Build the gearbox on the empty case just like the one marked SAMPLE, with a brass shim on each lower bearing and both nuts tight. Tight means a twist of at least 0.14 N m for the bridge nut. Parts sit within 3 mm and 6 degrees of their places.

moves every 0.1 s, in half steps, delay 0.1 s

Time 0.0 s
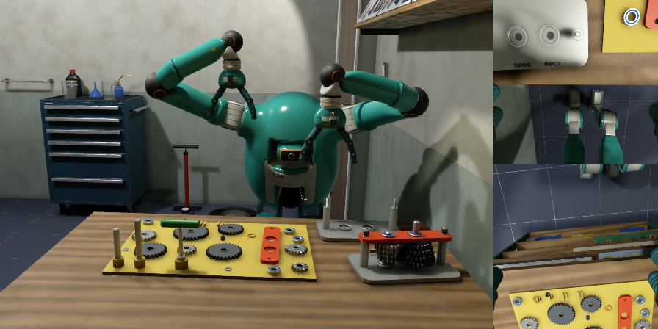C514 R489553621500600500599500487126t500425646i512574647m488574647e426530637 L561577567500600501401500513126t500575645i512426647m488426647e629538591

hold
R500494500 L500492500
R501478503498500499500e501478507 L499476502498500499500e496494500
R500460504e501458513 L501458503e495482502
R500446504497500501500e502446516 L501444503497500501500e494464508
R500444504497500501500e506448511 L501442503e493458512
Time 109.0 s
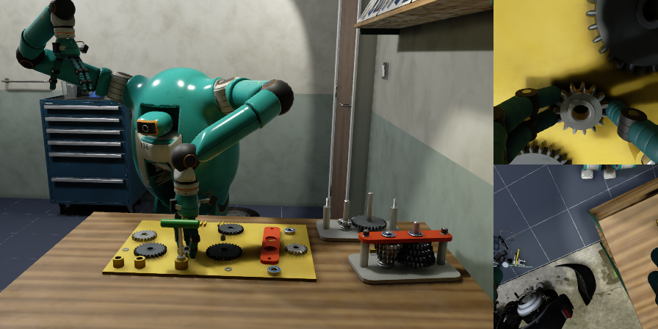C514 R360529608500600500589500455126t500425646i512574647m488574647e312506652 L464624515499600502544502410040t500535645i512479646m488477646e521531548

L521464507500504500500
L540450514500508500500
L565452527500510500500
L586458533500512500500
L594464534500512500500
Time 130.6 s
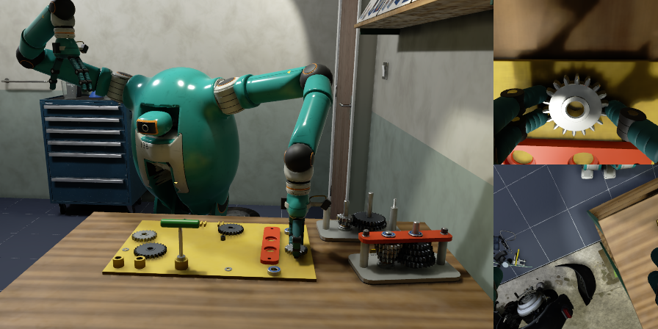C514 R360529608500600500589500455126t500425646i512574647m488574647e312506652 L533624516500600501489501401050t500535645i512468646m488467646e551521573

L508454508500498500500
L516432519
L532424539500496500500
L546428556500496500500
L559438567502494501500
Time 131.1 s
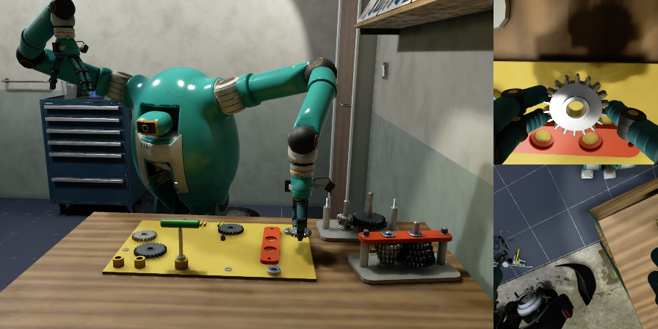C514 R360529607500600500589500455126t500425646i512574647m488574647e312506652 L537611521500600501490501400050t500535645i512468646m488468646e556516582

L562446571e534484592
L563452573502496501500
L564456576502494501500
L566466577503494499500
L563478573502496501500e510494582
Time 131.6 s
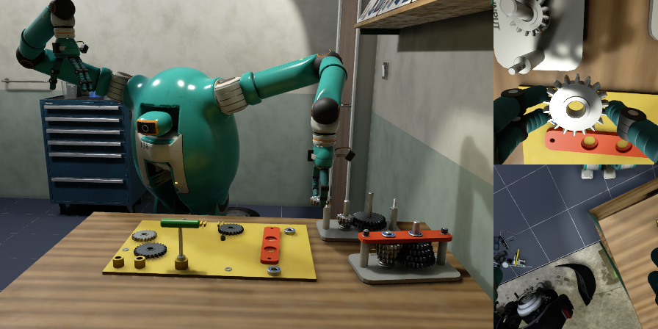C514 R360529607500600500589500455126t500425646i512574647m488574647e312506652 L554596540500600501495501400050t500535645i512468646m488468646e565511607

L546502556e505500556
L528522533500498500500e502502527
L514520514
hold
hold
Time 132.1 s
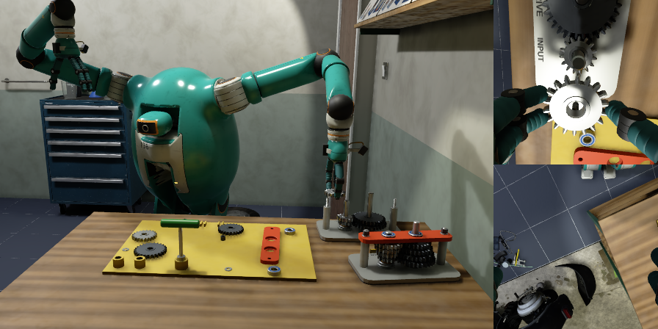C514 R360529607500600500589500455126t500425646i512574647m488574647e312506652 L564597552500600502497502400050t500535645i512468646m488468646e566510620

hold
L515500500
L531502498
L538506498
L535508499
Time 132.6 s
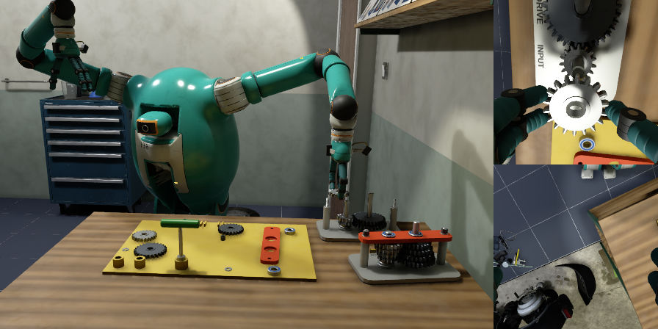C514 R360529607500600500589500455126t500425646i512574647m488574647e312506652 L568597552500600502497502400050t500535645i512468646m488468646e566510620

L524512499
L509516499
L500516500
L500512500
hold
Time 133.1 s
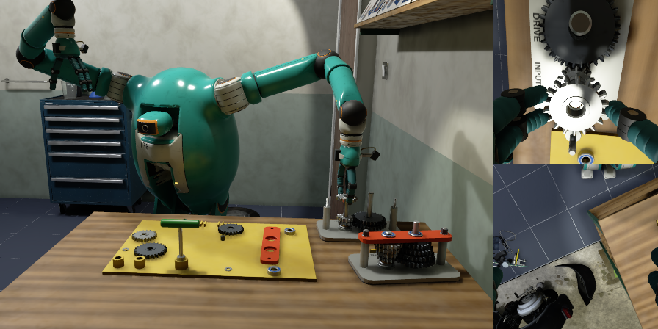C514 R360529607500600500589500455126t500425646i512574647m488574647e312506652 L573601552500600502497502400050t500535645i512468646m488468646e566511618

hold
L500500500
hold
L500502500
L500518500
L500534500e502510486
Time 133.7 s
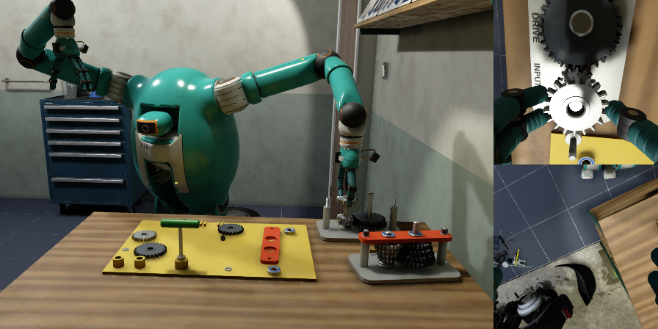C514 R360529607500600500589500455126t500425646i512574647m488574647e312506652 L573602552500600502497502400050t500535645i512468646m488468646e566511617

L502536501e502510486
L500530500e501506487
L499524502e501504487
L500520500t500492499i500505499m500506499e500504489
L500512500t500497500i500502500m500502500
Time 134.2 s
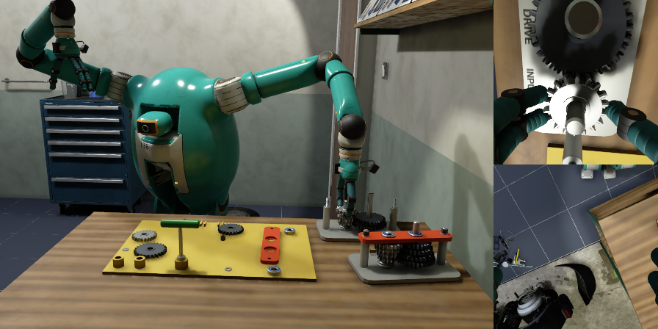C514 R360529607500600500589500455126t500425646i512574647m488574647e312506652 L573610552500600502498502400050t500535645i512468646m488468646e566513614

Lt500501500i500499500m500499500
Lt500502500i500498500m500498500
Lt500503500i500497500m500497500
Lt500504500i500496500m500496500
Lt500504500i500495500m500494500
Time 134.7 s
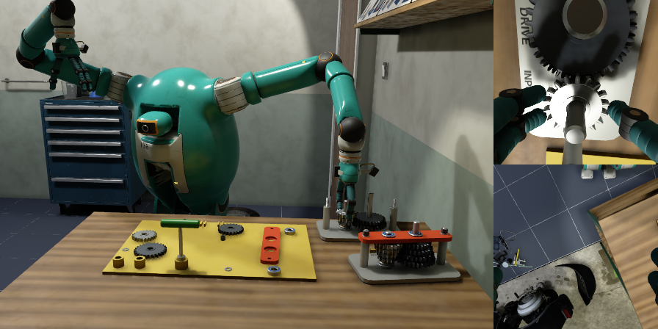C514 R360529607500600500589500455126t500425646i512574647m488574647e312506652 L573612552500600502498502400054t500538645i512466646m488466647e566513613

Lt500502500m500496500
hold
hold
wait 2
L500474500
L494448498500502500500
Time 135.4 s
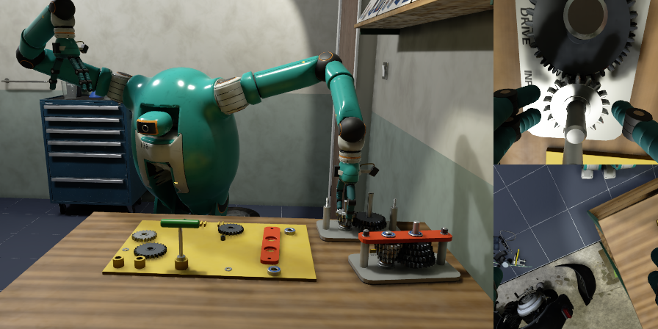C514 R360529607500600500589500455126t500425646i512574647m488574647e312506652 L573612552500600502498502400062t500541645i512461646m488461647e566513613

L471432492500508500500
L443430485500512500500t500504500i500495500m500495500e498494514
L420448478503512499500t500512500i500487500m500487500e500498496
L404472471502514501500t500513500i500486500m500486500e498500473
L397494466500514500500e496500457
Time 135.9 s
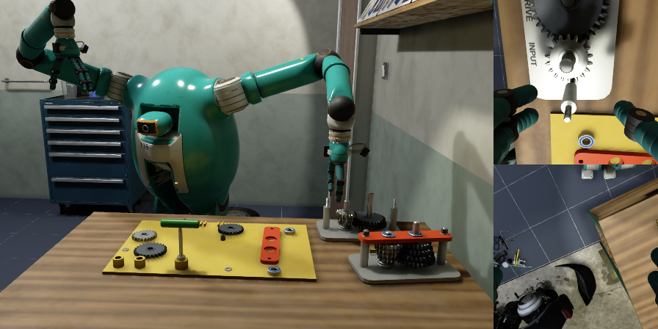C514 R360529608500600500589500455126t500425646i512574647m488574647e312506652 L562596549500600502490502400072t500545646i512456647m488456647e566511617

L396506468500514500500e492504445
L394510467500514500500e491506438
L394512467499514502500
L396514468499514502500
L396516470500514500500
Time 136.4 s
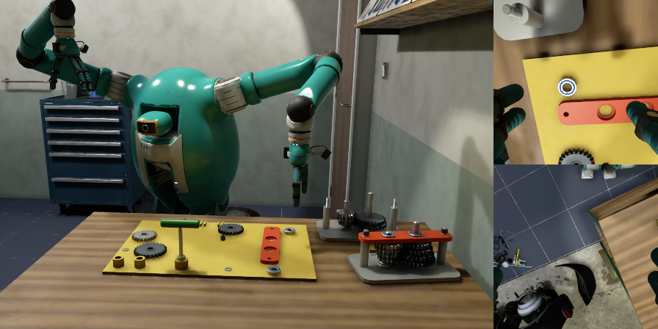C514 R360529607500600500589500455126t500425646i512574647m488574647e312506652 L534597541501600502477502403090t500554646i512447647m488447647e564512602

L396514470500514500500
L396512470497514501500
L396514470497514501500
L394514469500512500500
L394514467500512500500
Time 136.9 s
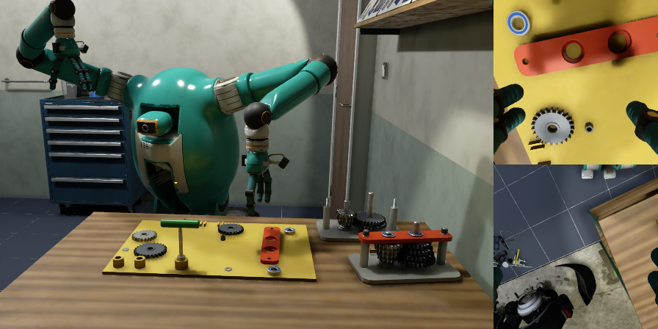C514 R360529607500600500589500455126t500425646i512574647m488574647e312506652 L506601533501600501464501407090t500554646i512447647m488447647e555515580

L394514467499514502500
L396512470499514502500e428514427
L396512470498514499500e422510431
L397514471498514499500
L397514471499514502500
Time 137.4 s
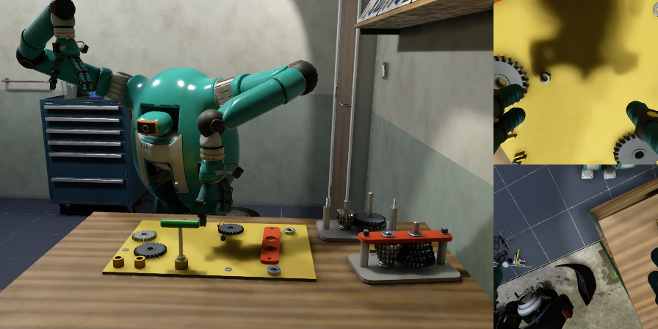C514 R360529607500600500589501455126t500425646i512574647m488574647e312506652 L477605524501600501453502412090t500554646i512447647m488447647e536519559

L396516470499514502500
L397522471500514500500
L401530472500514500500
L409538473499512502500
L437542480497508501500
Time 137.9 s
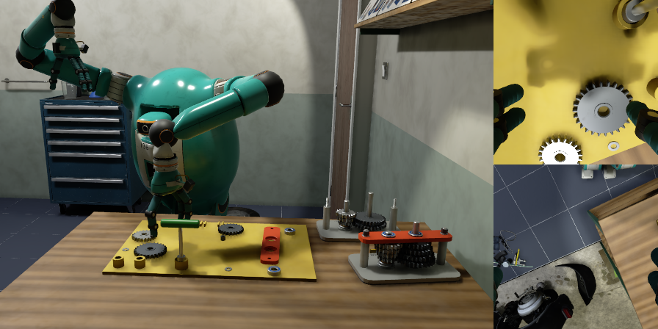C514 R360529607500600500589501455126t500425646i512574647m488574647e312506652 L450611516501600502442502419090t500554646i512447647m488447647e512526545

L465540490497504501500
L488526497
hold
hold
L500500500
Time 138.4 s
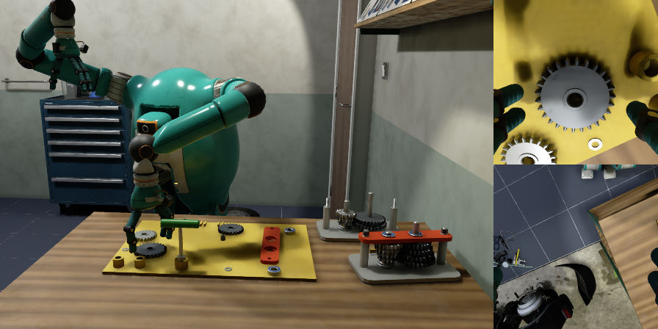C514 R360529607500600500589500455126t500425646i512574647m488574647e312506652 L440619513501600501439501421090t500554646i512447647m488447647e502532543

hold
hold
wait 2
L502514501
L501526503
L501530503
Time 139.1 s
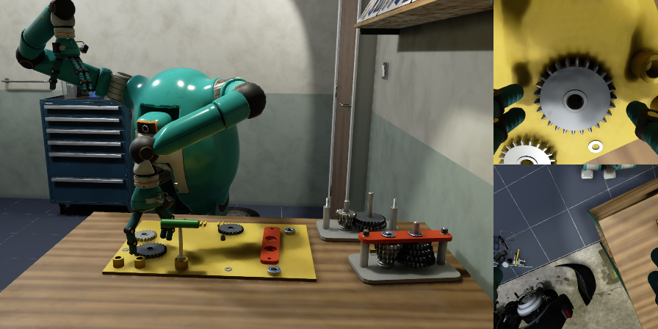C514 R360529607500600500589500455126t500425646i512574647m488574647e312506652 L441621513501600501439501421090t500554646i512447647m488447647e502533543

L499522502
L500512500
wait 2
Lt500493500i500504500m500505500
Lt500492500i500505500
Lt500494500i500505500m500505500
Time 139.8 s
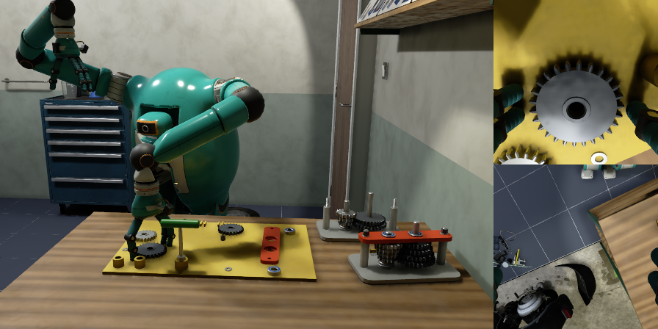C514 R360529607500600500589500455126t500425646i512574647m488574647e312506652 L440624514501600501439501421089t500553646i512447646m488446646e501535542

Lt500498500i500505500m500506500
Lt500504500i500505500m500506500
Li500506500m500506500
Lt500503500i500506500m500506500
Li500506500m500506500
Li500506501m500506501
Lm500506501
Li500501500
L499504497t500494500i500502500m500502500
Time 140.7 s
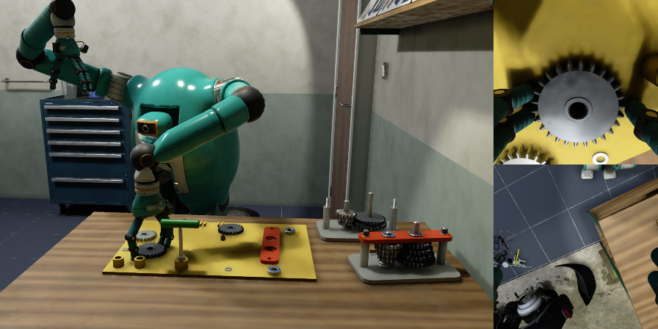C514 R360529608500600500589500455126t500425646i512574647m488574647e312506652 L441624514501600501439502421079t500553646i512456647m488456647e501535542

Lt500487500i500507500m500507500
Lt500482499i500512499m500513499
Lt500482499i500515499m500515499
Lt500482498i500516498m500516498
Li500517498
Lm500516499
hold
L500502500
L500494500e497490501
L504482500
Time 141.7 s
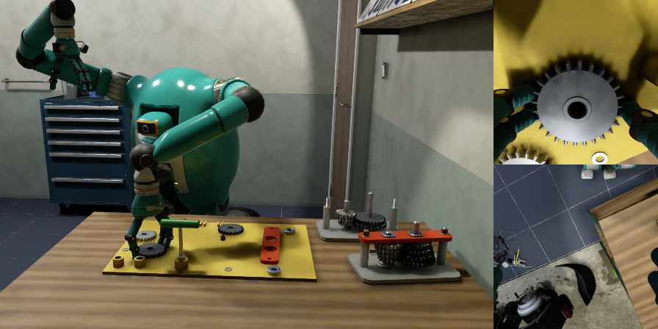C514 R360529607500600500589500455126t500425646i512574647m488574647e312506652 L440624514501600501439502421073t500548645i512457646m488457646e501535542

L520464504498496499500
L541452510500492500500
L567450517500490500500
L589458521500486500500
L598468525500486500500
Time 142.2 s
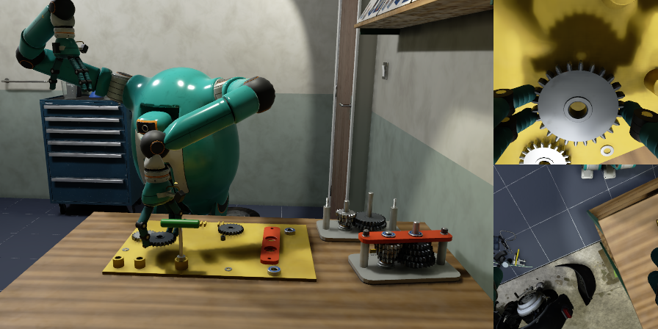C514 R360529607500600500589500455126t500425646i512574647m488574647e312506652 L449615516501600501443501418073t500548645i512458646m488458647e510528545

L600474526502486501500
L600476526502486501500
L602478525500486500500
L602478525501486498500
L602478527503484499500
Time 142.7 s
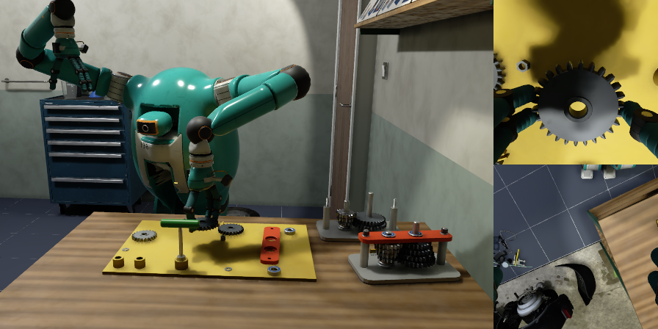C514 R360529607500600500589500455126t500425646i512574647m488574647e312506652 L476608523500600500454500411073t500548645i512458646m488458647e535521558

L600478526502484501500
L602478525500486500500
L602478527501486498500
L600478526501486498500
L600478526500486500500
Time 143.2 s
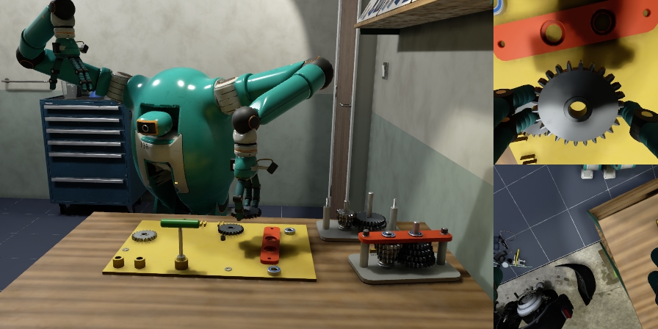C514 R360529607500600500589500455126t500425646i512574647m488574647e312506652 L503603530500600501467501406073t500548645i512458646m488458647e553516577

L600478526500486500500
L600476526500486500500e532490576
L602476527500486500500e526494573
L602478527500486500500e521496569
L603480527503484499500
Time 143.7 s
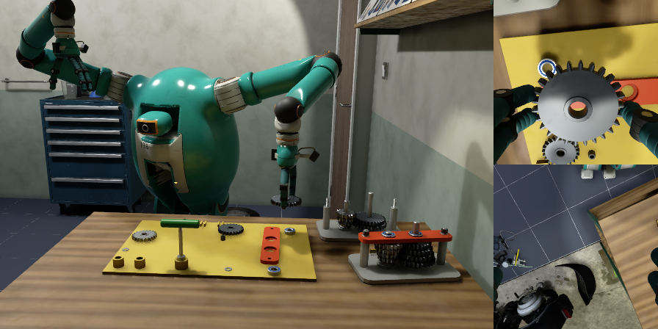C514 R360529607500600500589500455126t500425646i512574647m488574647e312506652 L530597537500600500480500402073t500548645i512458646m488458647e563512598

L600476526500484500500
L599478528501486498500
L602478527501486498500
L600478526500486500500e505502541
L602480527500486500500e505506535
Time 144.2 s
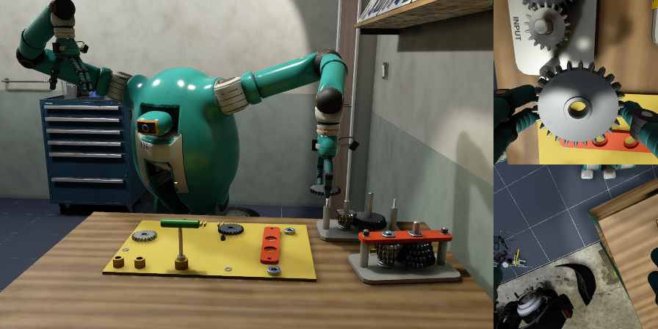C514 R360529607500600500589500455126t500425646i512574647m488574647e312506652 L558591544500600501494501400073t500548645i512458646m488458647e565510614

L600484526500486500500e503504525
L598492525500486500500e501502513
L591504525501486498500e500504504
L567518517e502506496
L539526510501496498500e503508493
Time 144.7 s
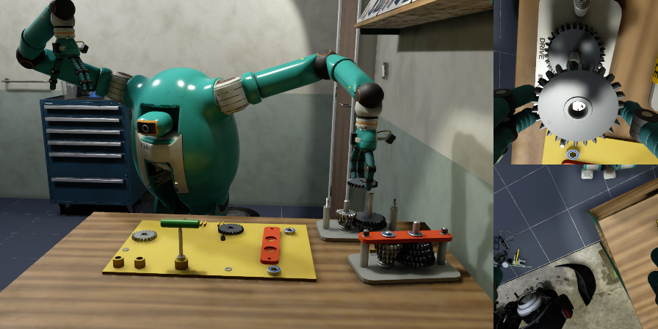C514 R360529607500600500589500455126t500425646i512574647m488574647e312506652 L585589550500600501507501400073t500548645i512458646m488458647e566511619

L516518502e502504494
hold
hold
hold
hold
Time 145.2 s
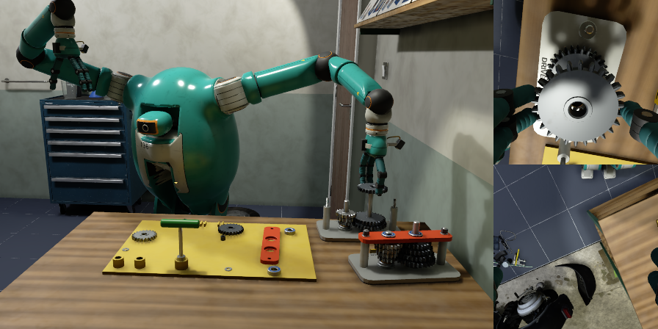C514 R360529607500600500589500455126t500425646i512574647m488574647e312506652 L590593552500600501509501400073t500548645i512458646m488458647e567513618

L499504502
L498510504
L497512503
L498510499
L500504500
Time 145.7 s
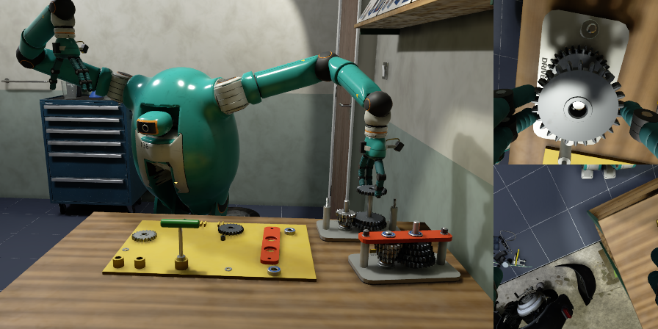C514 R360529607500600500589500455126t500425646i512574647m488574647e312506652 L590595552500600501509501400073t500548645i512458646m488458647e567513618

hold
hold
L500518500
L498538499
L498548499
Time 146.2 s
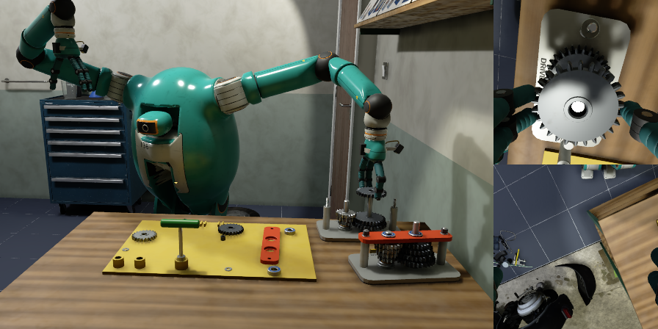C514 R360529607500600500589500455126t500425646i512574647m488574647e312506652 L590597552500600501509501400073t500548645i512458646m488458647e567513617

L498548499
L499540502e501512487
L499528502
L500522500
L500520500t500486500i500511499m500511499
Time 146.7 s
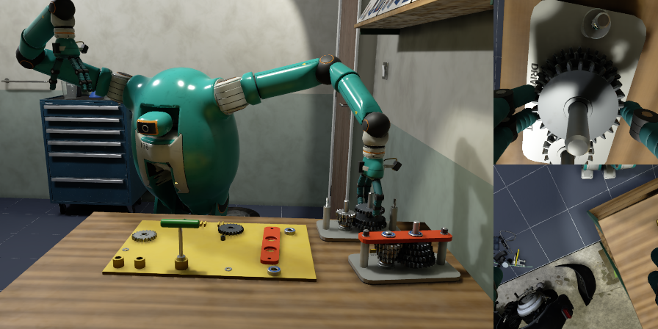C514 R360530607500600500589500455126t500425646i512574647m488574647e312506652 L590609552500600502509502400073t500548645i512458646m488458647e567515613

L500512500t500495500i500504500m500504500
Lt500501500i500499500m500499500
Lt500502500i500498500m500498500
Lt500503500i500497500m500497500
Lt500504500i500496500m500496500
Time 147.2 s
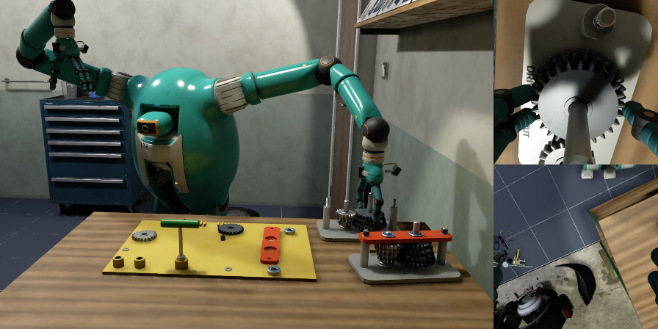C514 R360529607500600500589500455126t500425646i512574647m488574647e312506652 L590612552500600501509501400077t500551645i512456647m488456647e567516611

Lt500504500i500493500m500493500
Lt500501500
Lt500499500
hold
hold
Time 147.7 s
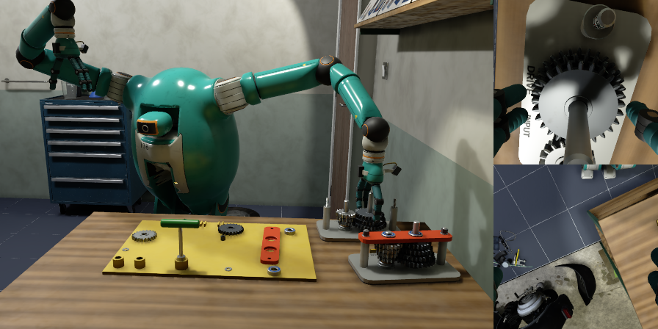C514 R360529607500600500589500455126t500425646i512574647m488574647e312506652 L590612552500600501509501400087t500553645i512449647m488449647e567516611

hold
L494476500
L481456499t500494500i500504500m500504500
L448458496i500505500
L412474492m500504500e500490522
L396490490i500501500m500501500
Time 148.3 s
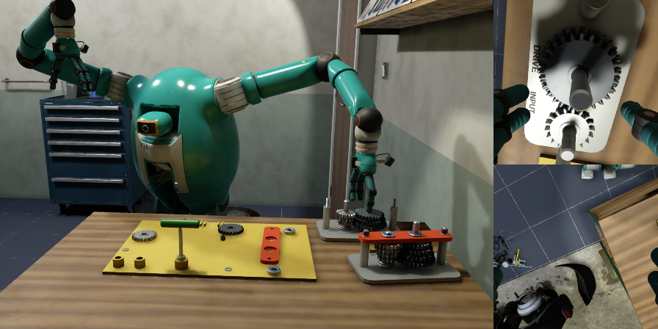C514 R360529607500600500589500455126t500425646i512574647m488574647e312506652 L582605551500600501509501400079t500548645i512452647m488452647e566513615

L392500488t500493500i500505500m500505500
L391506487500502500500t500501500i500502500m500501500
L391508487t500495500i500507500m500507500
L392508490t500502500i500499500m500499500e497504471
L392508490t500502500m500499500e496508462
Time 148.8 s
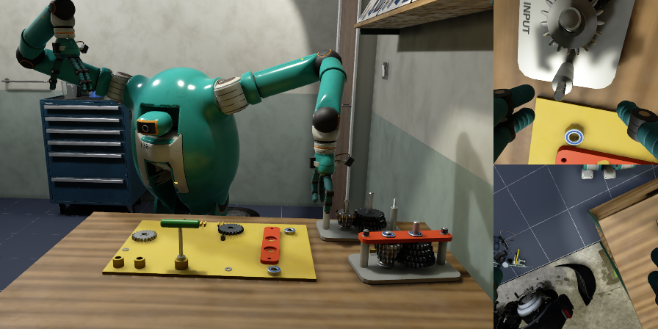C514 R360529607500600500589500455126t500425646i512574647m488574647e312506652 L552605549501600501508501400070t500544645i512457647m488457647e565511613

L391508487e492506451
L391508487e489506443
L390510489
L391508487
L390510489499500502500
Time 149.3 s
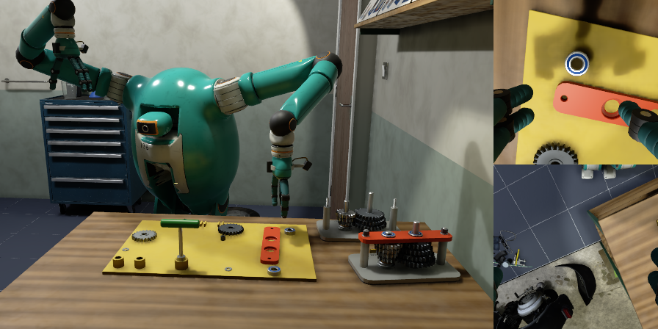C514 R360529607500600500589500455126t500425646i512574647m488574647e312506652 L522607546501600501508501400075t500547645i512455647m488455647e563513599

L390508489
L391508487
L392508488
L390510489497500501500
L390510489e432510418
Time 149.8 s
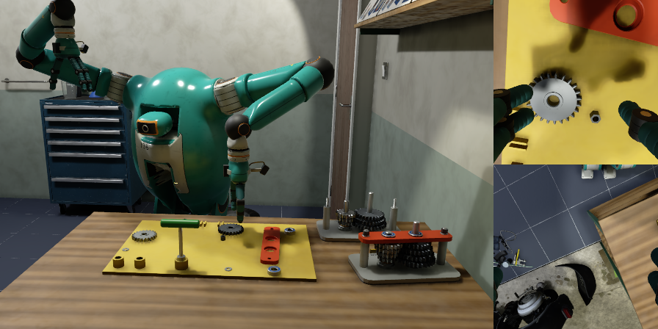C514 R360529607500600500589501455126t500425646i512574647m488574647e312506652 L493610543500600501508501400075t500547645i512455647m488455647e552516576

L390508489
L390506489
L391510492
L390508489
L392508488e405514448
